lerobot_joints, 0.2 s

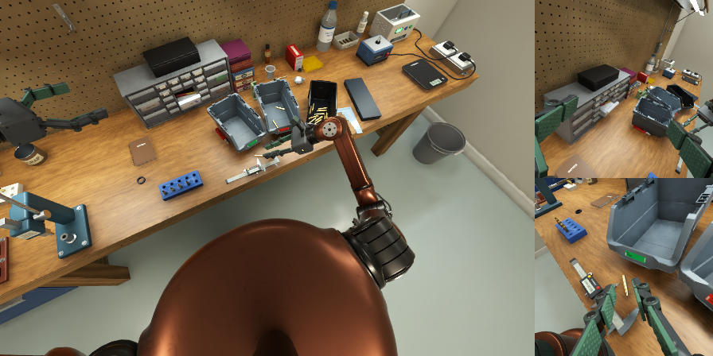R joints 8 34 16 109 -102 85 -49, 515 -254 50, 42 67 -61, 85 -53 0, 30. L joints 77 83 -53 105 131 -37 148, 692 193 370, 48 -80 -36, -86 -50 -4, 138. Torso joints 377. Camera 92 -28 796, 38 -20 -90, -46 -89 0
{"right_j1.pos": 8.0, "right_j2.pos": 33.7, "right_j3.pos": 16.0, "right_j4.pos": 108.8, "right_j5.pos": -101.9, "right_j6.pos": 85.4, "right_j7.pos": -48.8, "right_grip.pos": 22, "left_j1.pos": 77.4, "left_j2.pos": 83.3, "left_j3.pos": -53.4, "left_j4.pos": 104.9, "left_j5.pos": 130.6, "left_j6.pos": -36.6, "left_j7.pos": 148.2, "left_grip.pos": 100, "t1.pos": 376.6}

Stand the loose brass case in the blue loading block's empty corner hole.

{"right_j1.pos": 7.8, "right_j2.pos": 33.2, "right_j3.pos": 15.4, "right_j4.pos": 108.5, "right_j5.pos": -102.7, "right_j6.pos": 84.7, "right_j7.pos": -49.3, "right_grip.pos": 22, "left_j1.pos": 77.3, "left_j2.pos": 83.3, "left_j3.pos": -53.3, "left_j4.pos": 104.8, "left_j5.pos": 130.7, "left_j6.pos": -36.7, "left_j7.pos": 148.1, "left_grip.pos": 100, "t1.pos": 376.7}
